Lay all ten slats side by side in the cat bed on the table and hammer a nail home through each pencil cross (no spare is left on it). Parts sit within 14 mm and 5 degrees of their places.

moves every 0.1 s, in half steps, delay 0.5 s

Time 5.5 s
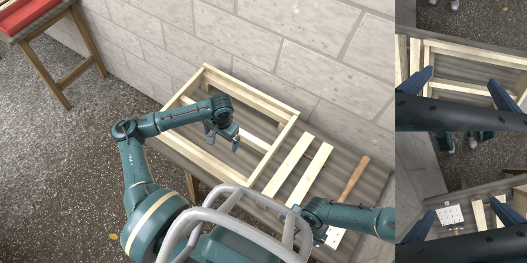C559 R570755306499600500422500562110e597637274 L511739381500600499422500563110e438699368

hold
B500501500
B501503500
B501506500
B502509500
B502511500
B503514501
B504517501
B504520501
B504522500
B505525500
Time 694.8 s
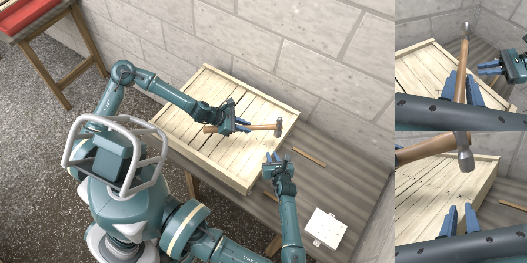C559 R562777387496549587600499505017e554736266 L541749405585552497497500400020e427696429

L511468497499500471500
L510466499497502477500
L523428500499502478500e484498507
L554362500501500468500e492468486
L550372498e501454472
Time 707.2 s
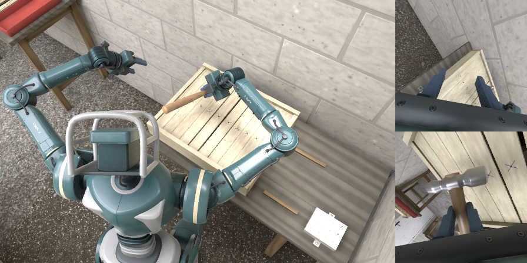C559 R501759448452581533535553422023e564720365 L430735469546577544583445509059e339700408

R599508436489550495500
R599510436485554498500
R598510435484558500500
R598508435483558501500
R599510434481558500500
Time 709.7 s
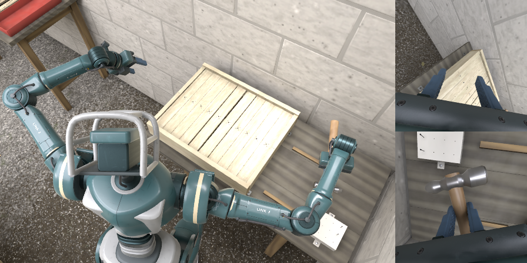C559 R620787361502599487406506535023e571738311 L430735469546577545583445509059e339700408

R531558500497510501500
R519554511
R509544512
R503528507500500500500
R500518500
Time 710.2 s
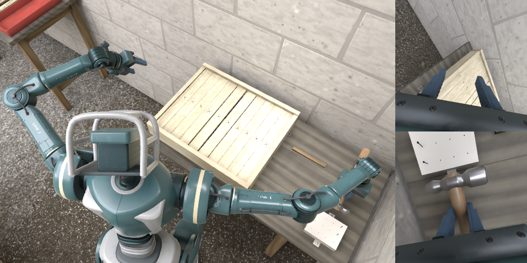C559 R634805349489598487422499562023e573734326 L430735469546577545583445509059e339700408

R498514499
hold
R499504502
hold
hold
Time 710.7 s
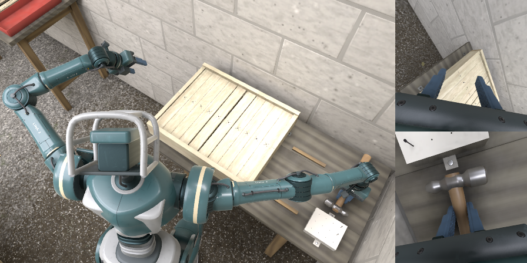C559 R637816351489598486422500563023e572742340 L430735469546577545583445509059e340700408

R499502502500500500527
R499498502500500500537
R499476502
R499450497
R497430493
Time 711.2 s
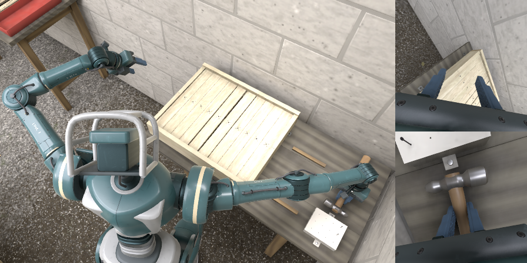C559 R637817351489598486423500563023e572743341 L430735469546577545583445509059e340700408

R494420491
R489414484
R483410478
R481408474
R481410474
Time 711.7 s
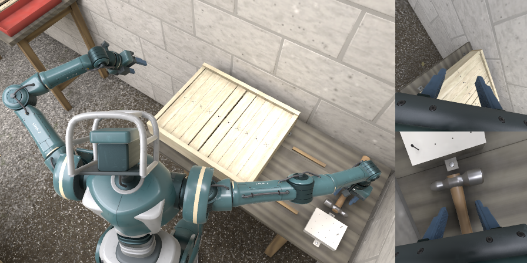C559 R636808351489599487422500563060e573736334 L430735469546577545583445509059e340700408

R484420476
R486434480
R491460488
hold
hold
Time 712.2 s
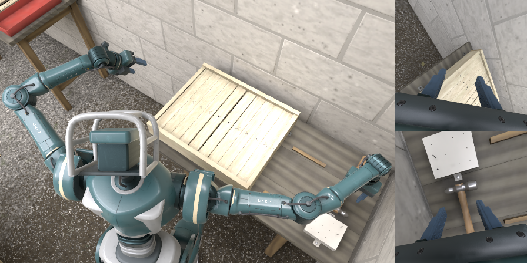C559 R632784345490599487422500563060e572735317 L430735469546577544583445509059e340700408

hold
hold
hold
hold
hold
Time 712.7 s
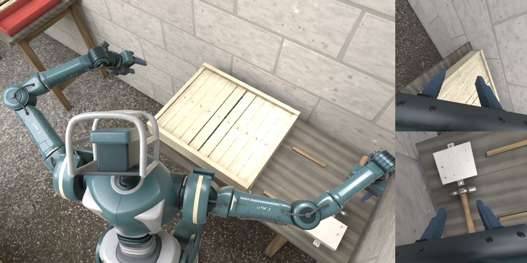C559 R631775343489599487423500563060e572735315 L430735469546577544583445509059e340700408

hold
hold
hold
hold
hold
